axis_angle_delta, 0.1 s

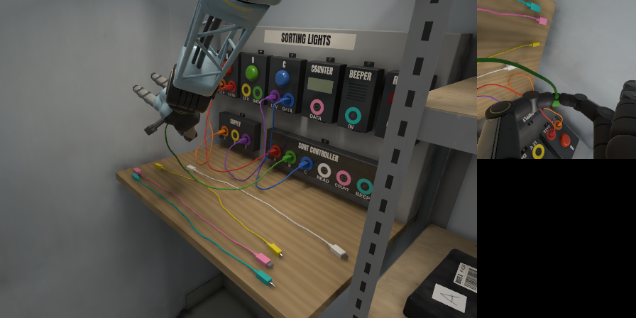R 639 245 191, 27 84 -48, -35 55 76, 7, tips 0 -17 156, 30 121 160, 0 14 160, -30 123 158. Camera 255 -535 447, 57 71 -40, 79 -62 3

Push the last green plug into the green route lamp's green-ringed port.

position: 1.7 -0.8 1.1; rotation: 0.71 0.38 -0.60 5.0; gripper: 0.0; thumb: 0.0 1.8 -1.1; index: 0.0 -0.1 0.0; middle: 0.0 -3.1 -2.3; ring: 0.0 0.3 -0.2
